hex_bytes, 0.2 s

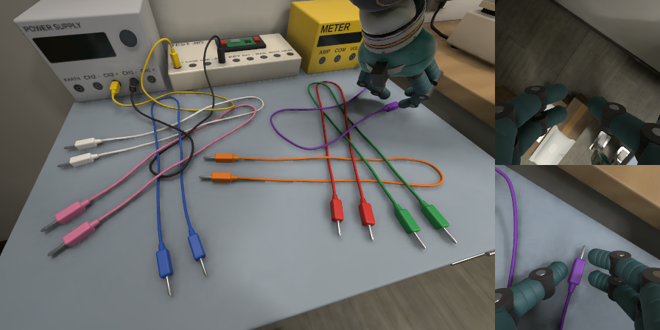R 269 205 320, 60 75 27, 67 -28 -69, 18, tips 0 -18 145, 12 18 146, -12 17 147. L -496 -3 149, -33 94 5, 66 20 72, 18, tips 0 18 146, 12 -18 147, -12 -17 147. Base. Head -15 52. Camera 237, 0 79 61, 100 0 0

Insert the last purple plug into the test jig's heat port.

7DB7ED838800800800DA2800800800800800800800800800800800800800800800DAF800800800800800800800800800800800800800800
